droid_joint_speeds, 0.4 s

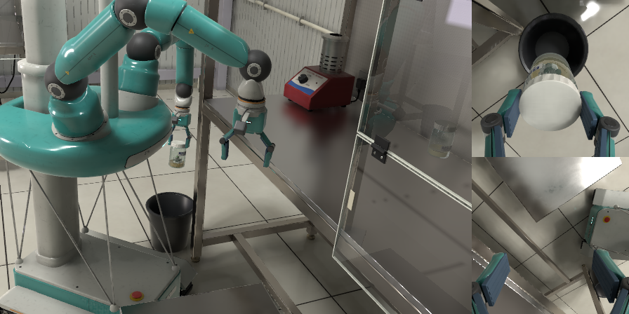R joints -5 40 79 -22 64 97, 568 -200 865, 0 0 -100, -99 -14 0, 90. L joints 95 61 92 7 18 -5, 24 564 482, 2 -18 -98, -99 -11 0, 63. Torso joints 450. Camera 911 -1287 1414, -29 86 -43, 93 36 9

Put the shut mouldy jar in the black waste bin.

[0.00, 0.00, 0.01, 0.00, -0.01, 0.00, 0.06, 0.00, 0.01, -0.01, 0.00, 0.00, 0.00, 0.53, -0.088]
